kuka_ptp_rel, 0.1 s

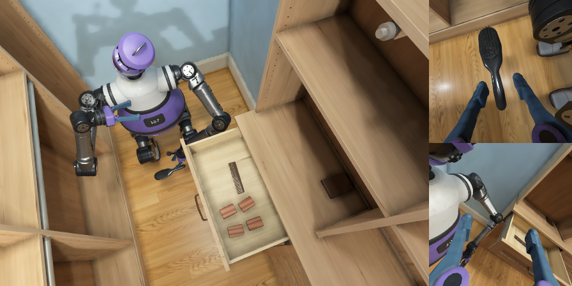R joints 75 19 -16 123 -69 85 -10, 281 -45 1141, -13 93 -36, 92 24 30, 100. L joints 55 20 -125 90 27 -23 -154, 297 11 401, 6 -50 -87, -100 -5 -4, 48. Torso joints 49. Camera 945 117 2107, -37 11 -92, 35 94 -3

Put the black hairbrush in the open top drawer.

L: PTP_REL {A1 0.33, A2 -1.92, A3 -1.98, A4 -3.19, A5 2.47, A6 2.79, A7 -0.43}
